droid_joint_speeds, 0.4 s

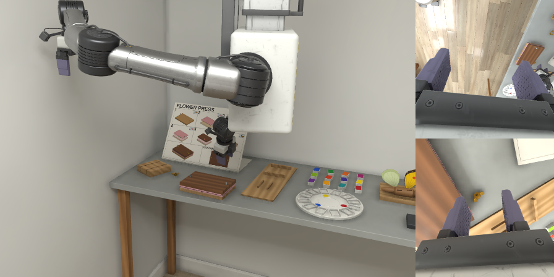R joints -51 63 -6 130 14 -82 -103, 144 -464 122, 0 -43 -90, -47 -79 38, 48. L joints 99 7 -79 67 -86 101 45, 595 -17 560, 4 -6 -100, -27 -96 5, 94. Torso joints 681. Base. Camera -1 1304 774, 12 -95 -30, -99 -13 1

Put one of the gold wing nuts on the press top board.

[-0.18, -0.22, 0.37, -0.08, 0.31, 0.15, 0.35, 0.65, 0.00, 0.00, 0.00, 0.00, 0.00, 0.00, 0.00, 0.00, 0.000, 0.000, 0.000, 0.000]
